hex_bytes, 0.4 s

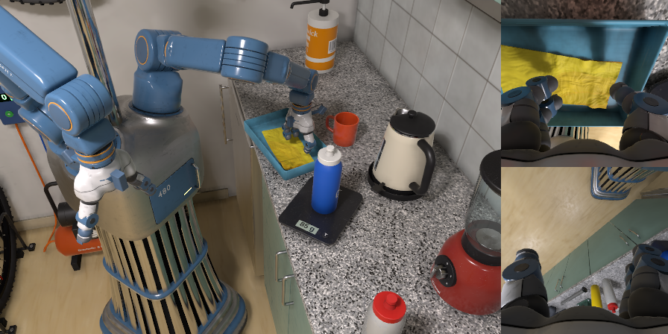R -262 563 536, 0 100 0, 56 0 83, 115, tips 0 -72 116, 15 70 117, -15 70 117. L 128 861 1094, 0 100 0, 49 0 -87, 64, tips 0 44 116, 15 -42 117, -15 -42 117. Camera 1826, -2 66 75, 100 3 0

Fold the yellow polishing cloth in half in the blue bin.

80080080080080080000080080080080080080080080080071A6B04F78028068CB71C8008008008007E58008007D4800
